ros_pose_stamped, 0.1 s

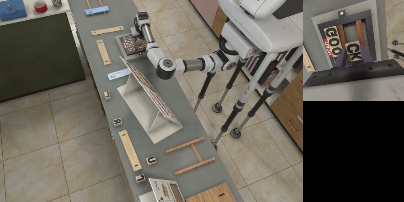R 558 -463 73, -2 -26 -97, -100 8 0, 41. Base. Camera 1050 626 1212, -27 -46 -84, -90 44 4
pose: {position: {x: 0.5577, y: -0.4635, z: 0.0730}, orientation: {x: 0.672, y: -0.728, z: 0.091, w: 0.096}}
gripper: {position: 0.0414}
base: {forward: 0.0000, left: 0.0000, turn_left: 0.000}

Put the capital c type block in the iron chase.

pose: {position: {x: 0.5577, y: -0.4635, z: 0.0670}, orientation: {x: 0.673, y: -0.728, z: 0.091, w: 0.097}}
gripper: {position: 0.0354}
base: {forward: 0.0000, left: -0.0001, turn_left: 0.000}
